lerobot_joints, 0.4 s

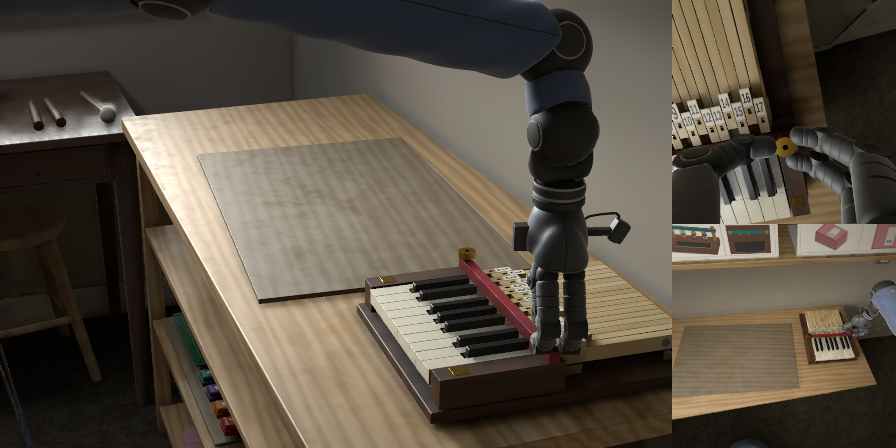R joints 107 56 -133 53 -72 24 -164, 806 -835 79, 0 0 -100, -31 -95 0, 12, tips 0 -19 158, 15 16 159, -15 14 159. Torso joints 678. Base. Camera 173 -1884 714, 30 88 -37, 94 -33 -1
{"j1.pos": 107.2, "j2.pos": 55.6, "j3.pos": -133.2, "j4.pos": 52.8, "j5.pos": -71.8, "j6.pos": 24.5, "j7.pos": -164.1, "grip.pos": 8, "thumb_x.pos": 0.0, "thumb_y.pos": -19.4, "thumb_z.pos": 158.1, "index_x.pos": 15.2, "index_y.pos": 15.9, "index_z.pos": 159.1, "middle_x.pos": -15.2, "middle_y.pos": 13.6, "middle_z.pos": 159.2, "t1.pos": 677.9, "forward.pos": 0.0, "left.pos": 0.0, "turn_left.pos": 0.0}

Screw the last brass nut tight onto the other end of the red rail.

{"j1.pos": 102.9, "j2.pos": 56.4, "j3.pos": -123.7, "j4.pos": 50.0, "j5.pos": -76.5, "j6.pos": 19.7, "j7.pos": -123.8, "grip.pos": 0, "thumb_x.pos": 0.0, "thumb_y.pos": -10.6, "thumb_z.pos": 153.3, "index_x.pos": 15.2, "index_y.pos": 7.3, "index_z.pos": 154.5, "middle_x.pos": -15.2, "middle_y.pos": 7.8, "middle_z.pos": 156.4, "t1.pos": 677.9, "forward.pos": -0.1, "left.pos": 0.1, "turn_left.pos": 0.0}
